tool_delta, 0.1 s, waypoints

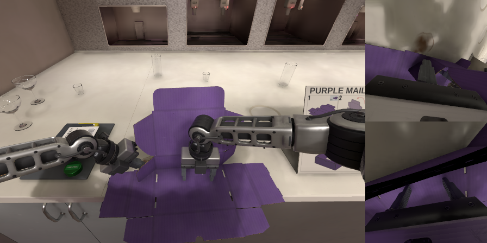R 51 494 330, 0 100 -1, 100 0 -2, 80. L -133 463 352, 56 78 28, 76 -62 21, 0. Base. Head -1 38. Camera 509, 0 62 79, 100 0 0

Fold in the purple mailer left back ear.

R501500501500500500500 L512496497498498496501 B500500500 E497500
